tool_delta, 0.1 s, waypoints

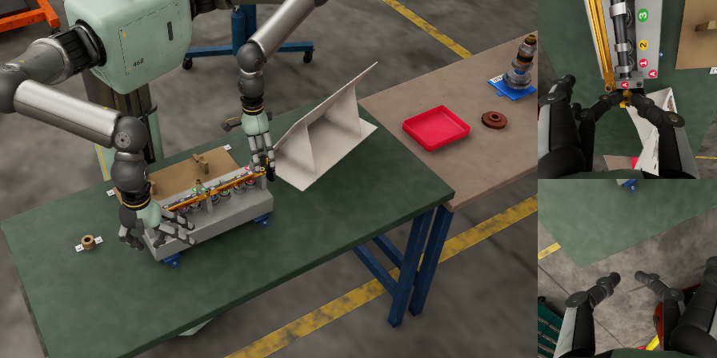R -280 1117 881, 1 100 0, 99 -1 17, 20, tips 0 -19 145, 23 103 129, 0 18 147, -23 103 129. L -40 1240 1323, 4 100 -9, -35 10 93, 8, tips 0 14 144, 23 -79 145, 0 -13 146, -23 -79 145. Base. Camera 1438, 0 72 70, 100 0 0

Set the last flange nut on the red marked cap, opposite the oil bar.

R498499501500500500501t500500499i500501500m500500500r500500500 L503513507499500496492t500488496i500500500m500518491r500500500 B501500500
